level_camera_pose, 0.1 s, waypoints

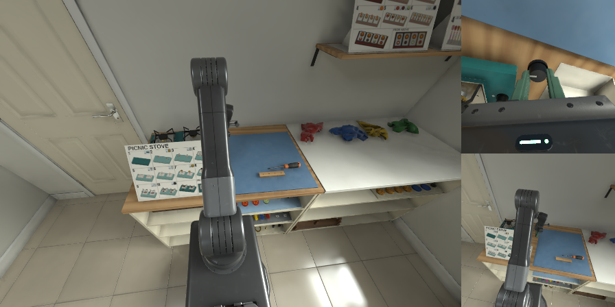R -69 646 694, -20 97 -12, 50 0 -87, 27. Base. Head -6 46. Camera 758, 0 72 69, 100 0 0
R483661424480597488550500413027 B500500500 E500500

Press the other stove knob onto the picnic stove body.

R470659427479597488550500414000 E498500
